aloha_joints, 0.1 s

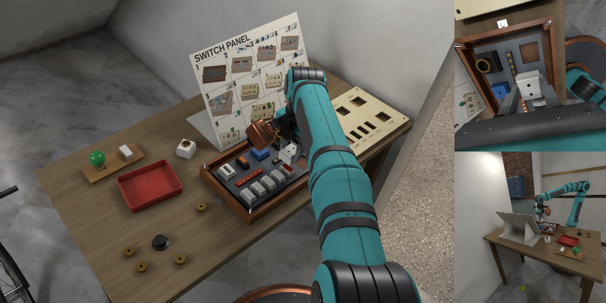R joints 53 -19 120 1 79 -131, 303 -311 933, 1 1 -100, -98 20 -1, 43. Base. Camera -13 387 1710, 42 -55 -72, -78 -62 2
[0.918, -0.336, 2.096, 0.014, 1.383, -2.293, 0.39, 0.000, 0.000, 0.000]

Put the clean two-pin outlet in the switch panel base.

[1.016, -0.285, 2.097, 0.001, 1.326, -2.368, 0.31, 0.000, 0.000, 0.000]
